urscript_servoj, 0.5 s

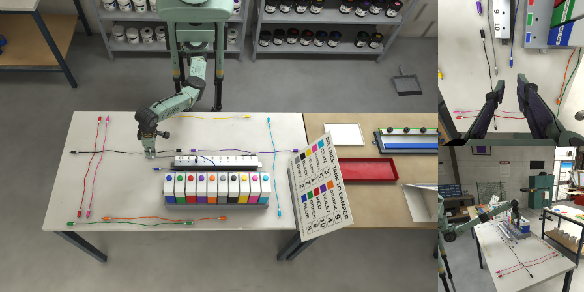R joints -5 108 70 40 -91 -113 51, 845 -199 200, 0 -9 -100, 100 -1 0, 24. Torso joints 610. Base. Camera 1556 51 1434, -51 4 -86, 3 100 3
servoj([-0.0847, 1.8770, 1.2254, 0.7068, -1.5931, -1.9673, 0.8842])
rq_move(205)
set_torso([0.610])
set_base([0.000, 0.000, 0.0000])

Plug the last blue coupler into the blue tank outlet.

servoj([-0.1597, 1.8060, 1.2311, 0.8528, -1.6022, -1.9177, 0.8275])
set_base([0.000, 0.000, 0.0001])
